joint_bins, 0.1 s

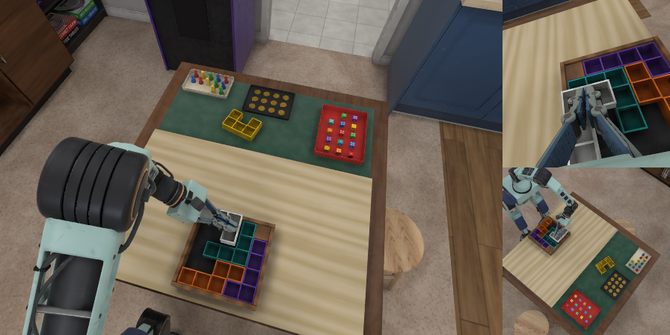R joints 2 47 25 114 -73 66 -20, 467 -58 112, 8 -69 -72, -99 -12 0, 2. Torso joints 377. Base. Camera 246 -202 896, 47 17 -87, 36 -93 1

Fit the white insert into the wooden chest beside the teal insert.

128 128 128 128 128 128 128 0 128 128 128 128
